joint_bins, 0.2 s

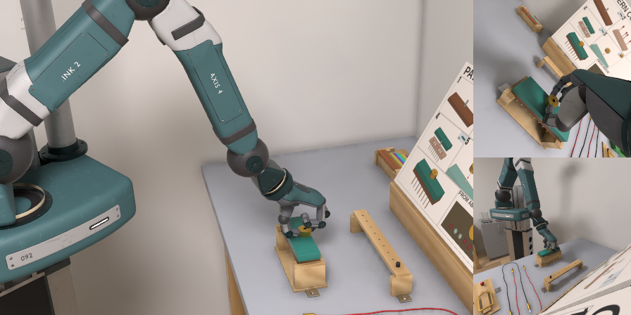R joints -66 44 117 -17 0, 262 488 75, 0 0 -100, 41 91 0, 10, tips 15 30 108, 20 65 108, 6 45 69. Torso joints 751. Base. Camera 1064 -379 837, -67 59 -44, 68 73 -6

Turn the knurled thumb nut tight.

128 128 128 128 128 0 129 128 128 128 128 128 128 128 128 128 128 128 128
